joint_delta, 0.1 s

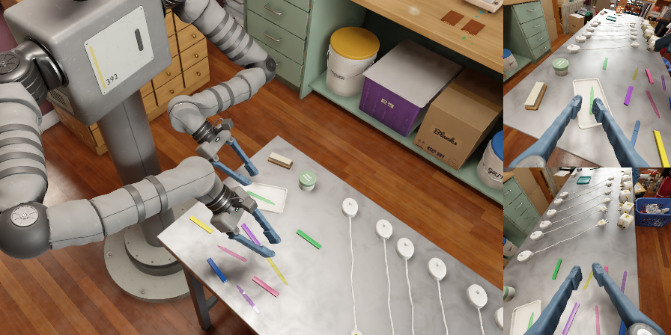R joints 88 38 -106 112 -164 70 62, 628 -99 129, 69 16 -71, 23 -97 0, 22. L joints 38 26 -85 131 40 -140 -41, 439 68 61, 80 10 -59, 11 -99 -2, 22. Camera 873 -501 1072, -36 48 -80, 80 60 0

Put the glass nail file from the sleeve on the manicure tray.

L530564585568680526428500
